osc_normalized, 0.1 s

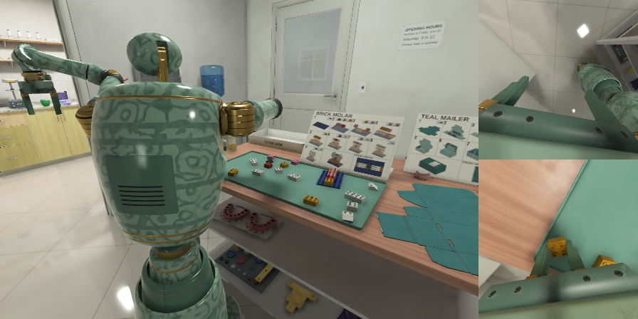R 436 -96 35, 0 0 -100, 9 -100 0, 30. L 252 580 335, 0 0 -100, 0 -100 0, 110. Base. Camera -642 -295 453, 94 7 -34, 7 -100 -2

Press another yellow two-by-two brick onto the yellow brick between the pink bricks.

[-0.007, -0.064, 0.050, 0.000, 0.001, -0.027, 1.00, 0.000, 0.000, 0.000, 0.000, 0.000, 0.000, -1.00, 0.000, 0.000, 0.000]
